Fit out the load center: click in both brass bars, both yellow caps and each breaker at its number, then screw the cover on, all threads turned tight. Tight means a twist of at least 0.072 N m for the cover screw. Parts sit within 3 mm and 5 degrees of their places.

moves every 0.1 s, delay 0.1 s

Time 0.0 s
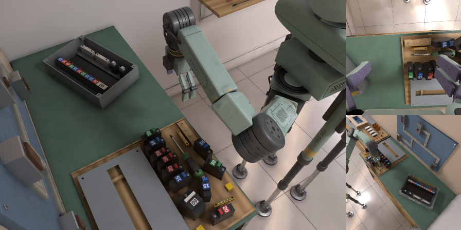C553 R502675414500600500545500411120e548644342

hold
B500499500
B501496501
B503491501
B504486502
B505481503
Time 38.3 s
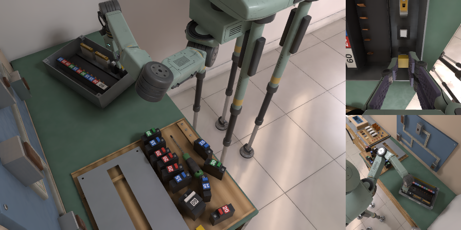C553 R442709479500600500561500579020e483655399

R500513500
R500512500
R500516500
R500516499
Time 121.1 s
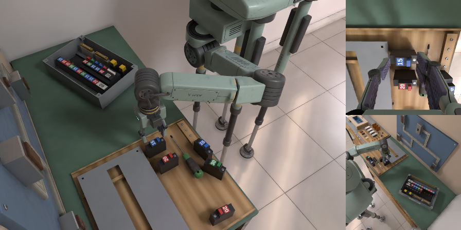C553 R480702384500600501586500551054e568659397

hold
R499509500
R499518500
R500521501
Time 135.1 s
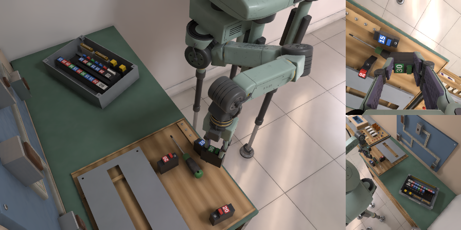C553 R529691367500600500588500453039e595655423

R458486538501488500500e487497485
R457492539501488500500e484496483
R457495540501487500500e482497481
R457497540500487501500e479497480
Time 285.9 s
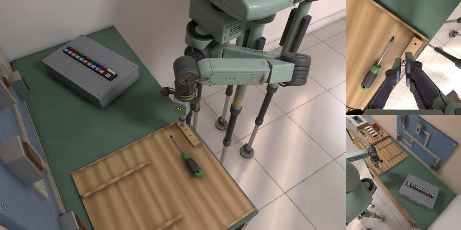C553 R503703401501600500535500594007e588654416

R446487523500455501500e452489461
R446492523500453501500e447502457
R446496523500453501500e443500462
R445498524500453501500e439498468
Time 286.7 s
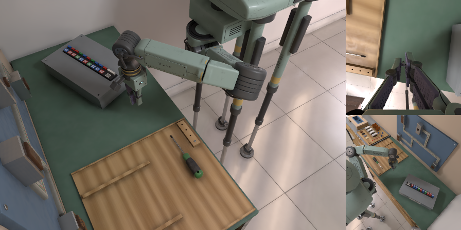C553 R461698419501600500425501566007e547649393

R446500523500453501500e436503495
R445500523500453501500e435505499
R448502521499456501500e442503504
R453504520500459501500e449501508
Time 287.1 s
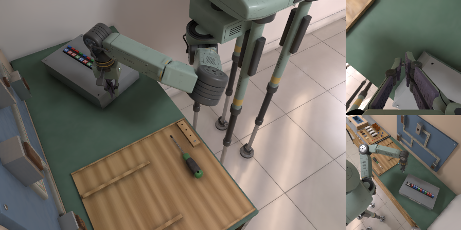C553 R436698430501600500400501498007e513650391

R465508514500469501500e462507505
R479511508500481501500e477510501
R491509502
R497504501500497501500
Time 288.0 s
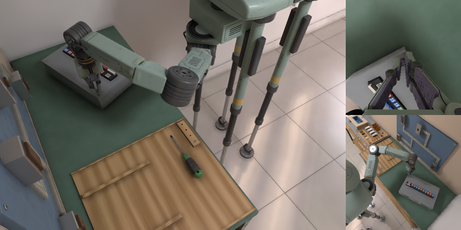C553 R423701436500600500408500460007e502652392

R500511500
R500513500
R500510500
R500506500
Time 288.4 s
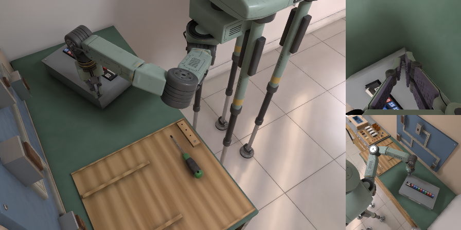C553 R423705436500600500408500460007e502654392

hold
hold
hold
R500502500
R500503500
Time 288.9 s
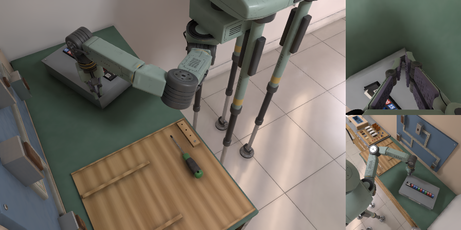C553 R423706436500600500408500460007e502654391

R500504500
R500503499500502500500
R499502499500513500500
R498502499500527500500
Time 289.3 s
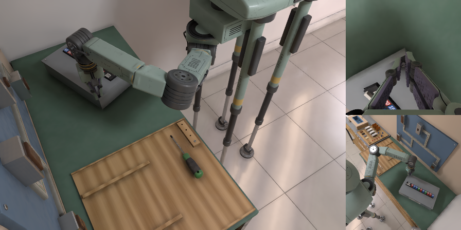C553 R423707436500600500407500462007e502655391

R497502499500542500500
R497502499500553500500e492520496
R497502500500558500500
R497502501500559500500
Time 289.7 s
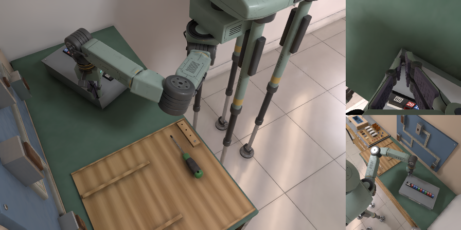C553 R422707436500600501405500532007e499662390

R497502501500559500500e496504500
R497502502500559500500
R498502502500559500500e498499501
R498502502500559500500e499498501
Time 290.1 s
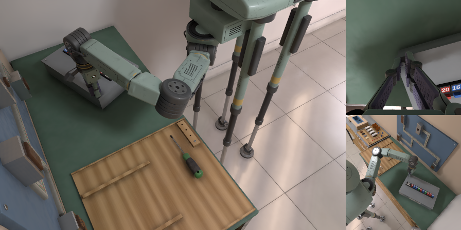C553 R421707436501600500459500591007e497664390

R499501503500560501500
R500501503500559501500e500500500
R500501502500558500500
R501501502500558500500e502497500
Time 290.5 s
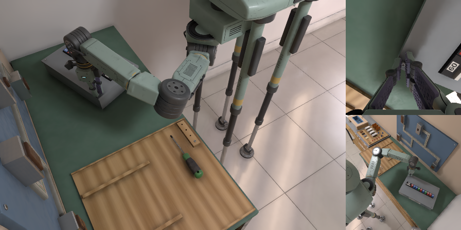C553 R421707437500600500531500595007e496664390

R501501502500558500500e502497500
R502501502500559500500
R502501501500559500500e502500499
R503501500500558500500
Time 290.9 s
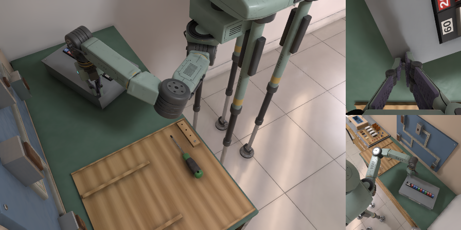C553 R422707438500600500591500542007e496664390

R503501500500558500500e503497500
R503501499500559500500e503498500
R503501499500559500500e504499499
R502501498500558500500e503497500
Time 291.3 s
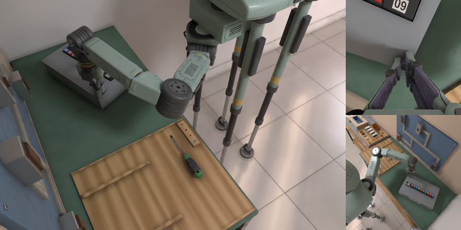C553 R423707438500600500592500462007e498663390

R502501497500559500500
R502501497500558500500e502501499
R501501497499558500500e503500499
R501501497499557500500
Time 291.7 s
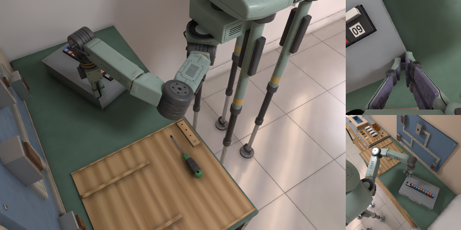C553 R424707437500600500534501406007e499664389

R500501497500548500500
R500501497500537499500
R500500498499522500500
R500500499499509500500
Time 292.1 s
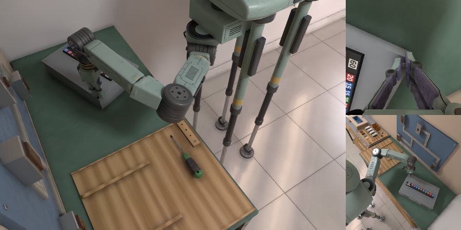C553 R424708437500600500471500404007e498668388

hold
hold
R500500499500499500510
R500500499500499500507
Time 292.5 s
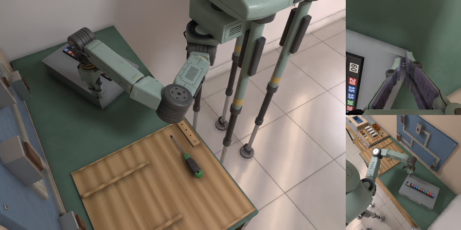C553 R424708437499600500469500405007e498668388

hold
hold
R500500501500498499500
R500500501500487499500
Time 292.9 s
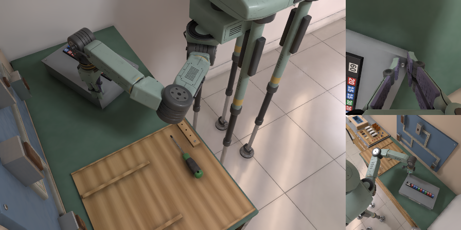C553 R424708436500600500470500405014e498668388

R500501502500472500500
R500501503500457500500
R500500503500447500500
R499499502500443500500e505478505
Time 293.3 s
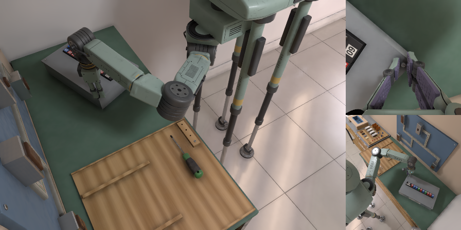C553 R424708437500600500515500401014e498665389

R499500502500442500500
R498500502500441501500
R497500502500440500500
R497499502500440500500e499493503
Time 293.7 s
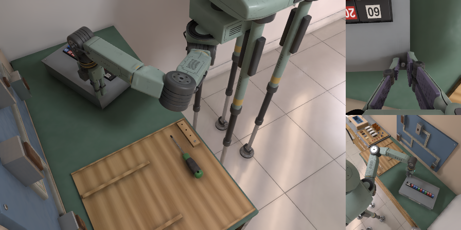C553 R424708438500600500582500443014e500656391

R497500501500440500500e497499501
R497501500500442501500e498504499
R497500499500441500500e498500501
R497500499500440500500e497504500
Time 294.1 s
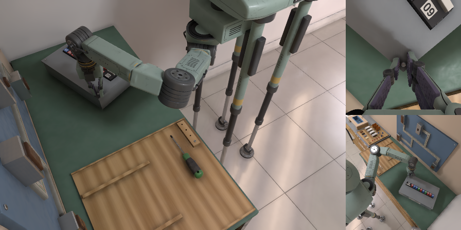C553 R422708438500600500597500523014e500654392

R497500498500440500500
R498500498500440500500e500501499
R499499497500441500500e501499500
R499500497500441500500e499505498
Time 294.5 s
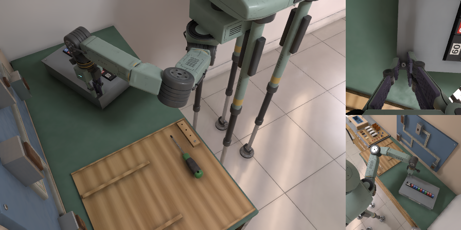C553 R421708438500600500547500588014e499654392

R500500497499442500500e502499500
R500500497500441500500e502501499
R501500497500440500500e503499499
R501500497500440500500e502502498
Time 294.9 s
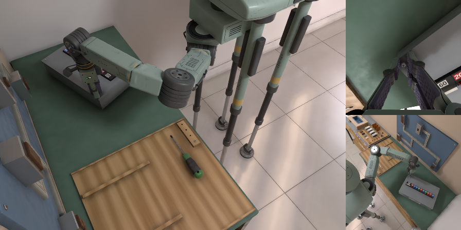C553 R421708436500600500466500594014e500654392

R502500498500441500500e502501499
R503501498500441500500e504498500
R503500499500441500500e504499499
R503500499500440500500e503498500
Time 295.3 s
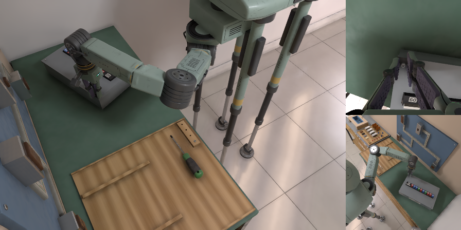C553 R422708435500600500408500538014e501654392

R503500500500442500500e501502499
R503500500500450500500e502499500
R502500501500461500485
R501500500500478500500
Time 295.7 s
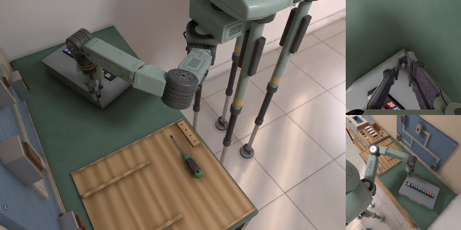C553 R423708435500600500407500464014e502654391

hold
hold
R500500500500500500500
hold
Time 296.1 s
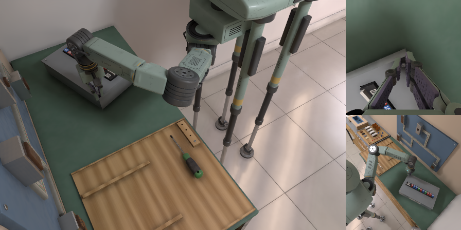C553 R424708436500600500412500453008e503652392

hold
hold
R499500500500502500500
R499500499500514500500
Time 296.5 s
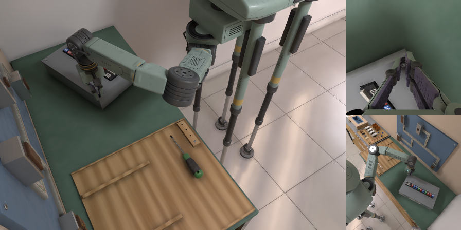C553 R424708436500600500412500453007e503652392

R498500499500528500500
R497500499500543500500
R497500500500553500500e491521495
R497500500500558500500
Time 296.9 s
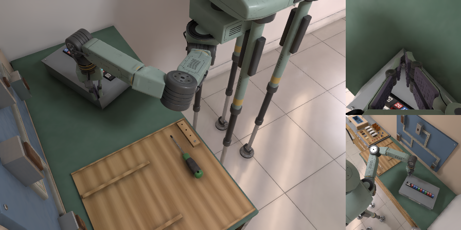C553 R423708435500600500400500505007e500658390

R497500501500560500500
R497500502500558500500
R498500502500559500500e497503500
R498500502500560500500
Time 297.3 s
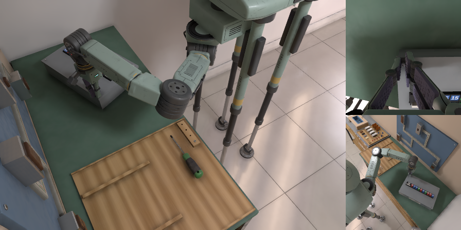C553 R422708436500600500437500578007e497664390

R499500503500560500500e499498501
R500500503500559500500e499498501
R500500503500559500500e500499500
R501500502500559500500e501498500
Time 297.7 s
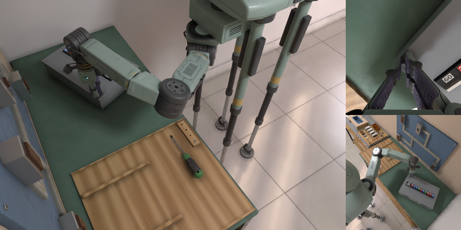C553 R421708437500600500506500600007e497663390

R501500502500559500500
R502500502500558500500e501500500
R502500501500559500500e502498500
R503500501500558500500e502500499
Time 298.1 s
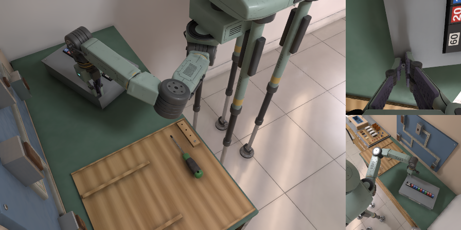C553 R422708438500600500578500562007e496664390

R503500500500558500500e503499499
R503500499500560500500
R503500499500560500500e502499500
R503500498499559500500e503497500
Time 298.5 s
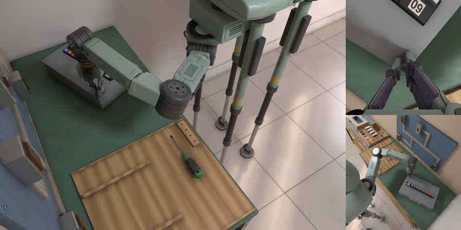C553 R423708439500600500599500484007e497664389

R502500498499559500500e502500499
R502500497499558500500e503497500
R501500496500559499500
R501500496500560500500e503497500
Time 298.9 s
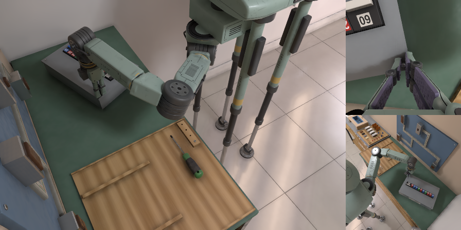C553 R424708438500600500554500416007e499664389

R500500496500557500500e502498500
R500500497499550500500
R499500497499539500500
R499500498500522500500
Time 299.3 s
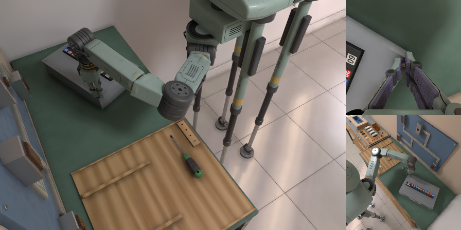C553 R424708437500600500482500402007e499665389

hold
hold
hold
R499500500500500501510
R499500500500500501508
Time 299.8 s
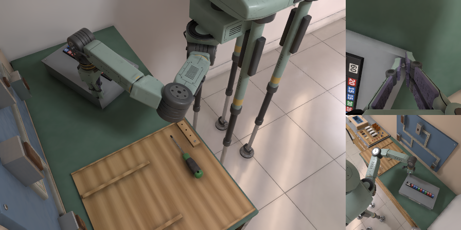C553 R424708436500600500469500405007e498667388

hold
R500501500
R501500500500492500500
R501499501500479500500
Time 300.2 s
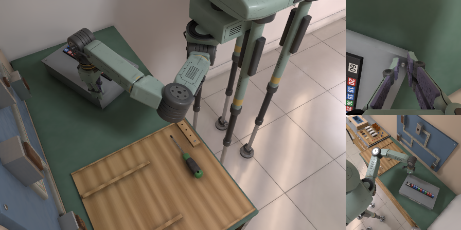C553 R424708436500600500469500405015e499667388

R500499502500463500500
R500499503500451500500
R499500503500445500500
R499500503500442500500
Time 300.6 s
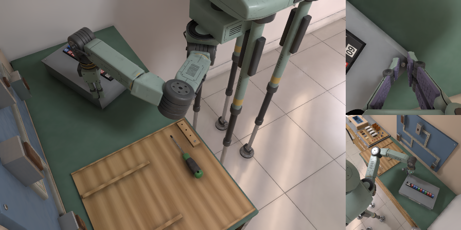C553 R424708437499600500515500401015e500662389

R498500502500441500500e505476507
R498500502501441500500e501488504
R497500502500440500500e498494503
R497500501500441500500e496503500
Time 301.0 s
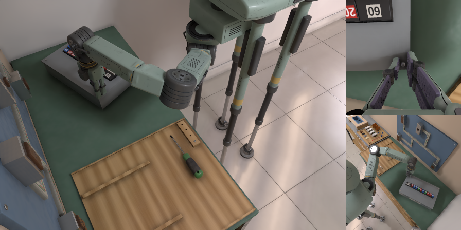C553 R424708438500600500588500453015e500655392

R497500500500440500500e498499501
R497500500500442501500e499499501
R497500499500441500500e499499501
R497500499500440500500e498501500
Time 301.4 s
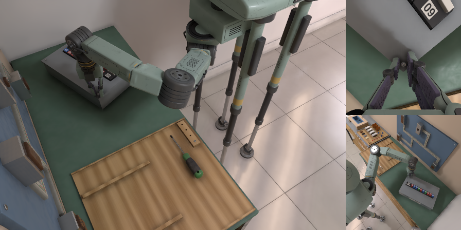C553 R422708438500600500597500524015e500654392

R498500498500441500500e499502499
R498500497500441500500
R499500497500441500500e500501500
R499500497500441500500e502500499
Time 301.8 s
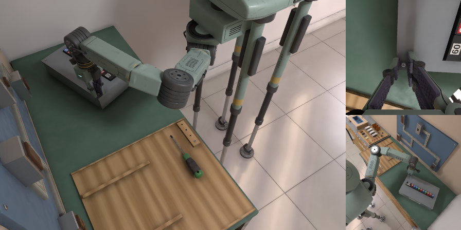C553 R421708438500600500547500588015e499654392

R500500497500440501500e502506497
R501499497499441500500e503498500
R502500497500441500500e502502499
R501500497500441500500e503498500
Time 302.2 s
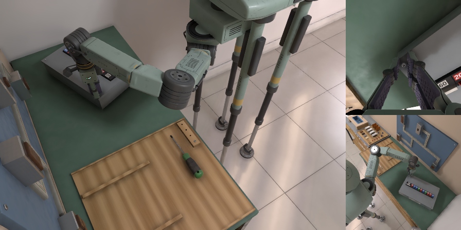C553 R421708436500600500466500594015e500655392

R502500498500441500500e502503498
R503500499500440500500e503500499
R503500499500441500500e503499499
R503500500500442500500e503500499
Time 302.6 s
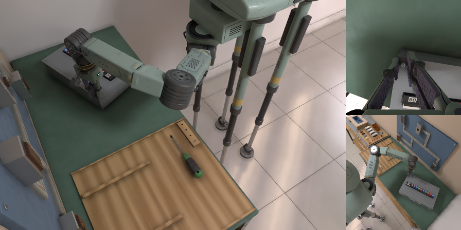C553 R422708435500600500407500537015e501655391

R503500500500446500500
R502501500500454500500
R501500500500469500485
R501500501500485500500
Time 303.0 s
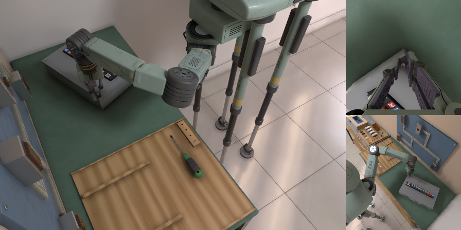C553 R423708435500600500407500464015e503652392

hold
hold
hold
hold
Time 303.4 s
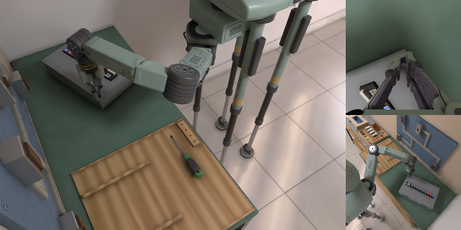C553 R424708436500600500412500452008e503650393

hold
hold
R499500499500508500500
R499500499500521500500
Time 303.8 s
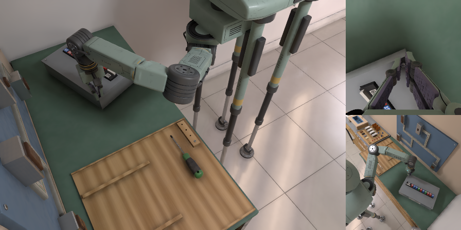C553 R424708436500600500412500453007e503651393

R498500499500536500500
R497500499500548500500e492521494
R497500500500555500500
R497500500500559500500
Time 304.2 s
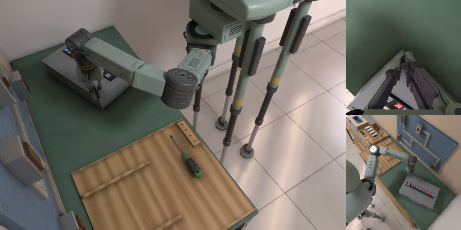C553 R423708435500600500400500496007e501656391

R497500501500559500500
R497500502500558500500
R498500502500559500500e496504500
R498500502500560500500
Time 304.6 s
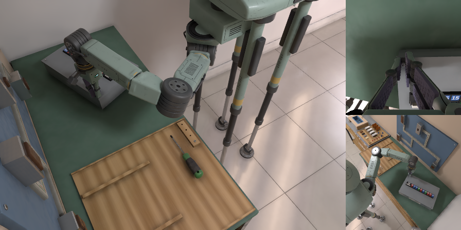C553 R422708436500600500429500571007e498663390

R499500502500558500500e498502500
R500500503500558500500e499498501
R500500503500560500500
R501500502500559500500e500500500
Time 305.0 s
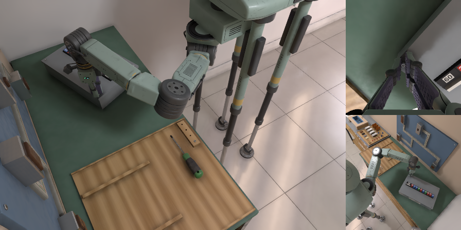C553 R421708437500600500506500600007e497664390

R502500502500559500500e501499500
R502500502500559500500e501496501
R503500501500558499500e502497500
R503500500500558500500
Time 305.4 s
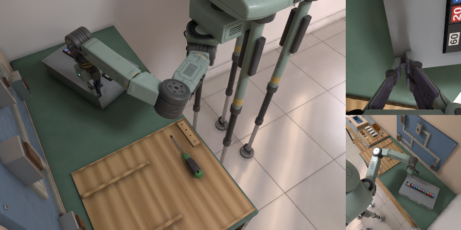C553 R422708438500600500578500562007e497664390

R503500500500559500500e502498500
R503500499500559500500
R503500499499559500500e502498500
R503500498499560500500e503497500
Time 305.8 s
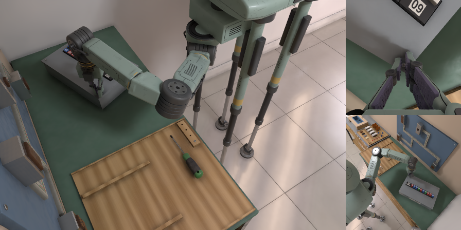C553 R423708439500600500599500485007e497664389

R502500497499560500500e503499499
R502500497500560500500e503497500
R501500496500558500500
R500500496499560500500e501500500
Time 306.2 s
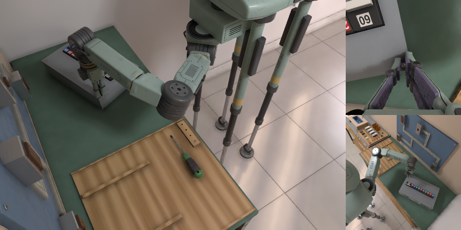C553 R424708438500600500555500416007e499664389

R500500496499555500500e502498500
R499500497500544500500e501499500
R499500498500530500500
R499500499500514500500
